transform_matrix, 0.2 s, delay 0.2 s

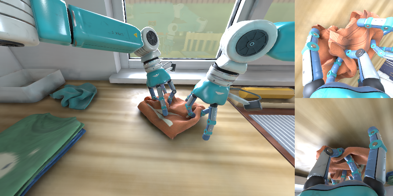R 409 -152 30, 5 16 -98, -3 99 16, 0, tips 0 -8 122, 76 0 122, 0 6 119, -76 0 122. L 475 -69 29, -29 -37 -88, -7 -91 40, 1, tips 0 9 121, 76 0 122, 0 -5 119, -83 0 119. Base. Head 0 35. Camera 165 0 268, 82 0 -58, 0 -100 0
right matrix: -0.998 -0.027 0.052 0.409 -0.018 0.986 0.165 -0.152 -0.056 0.164 -0.985 0.030; gripper: 0.000; thumb: 0.000 -0.008 0.122; index: 0.076 0.000 0.122; middle: 0.000 0.006 0.119; ring: -0.076 0.000 0.122
left matrix: 0.954 -0.074 -0.289 0.475 -0.181 -0.913 -0.365 -0.069 -0.237 0.401 -0.885 0.029; gripper: 0.001; thumb: 0.000 0.009 0.121; index: 0.076 0.000 0.122; middle: 0.000 -0.005 0.119; ring: -0.083 0.000 0.119
base: 0.000 0.000 0.000
head: 0.002 0.612

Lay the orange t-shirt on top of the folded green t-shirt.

right matrix: -0.998 -0.027 0.052 0.409 -0.018 0.986 0.165 -0.152 -0.056 0.163 -0.985 0.030; thumb: 0.000 0.010 0.109; middle: 0.000 -0.015 0.104
left matrix: 0.968 0.030 -0.251 0.461 -0.075 -0.914 -0.399 -0.060 -0.241 0.405 -0.882 0.027; gripper: 0.000; thumb: 0.000 -0.008 0.110; index: 0.075 0.000 0.122; middle: 0.000 0.017 0.102; ring: -0.085 0.000 0.117
head: 0.002 0.614
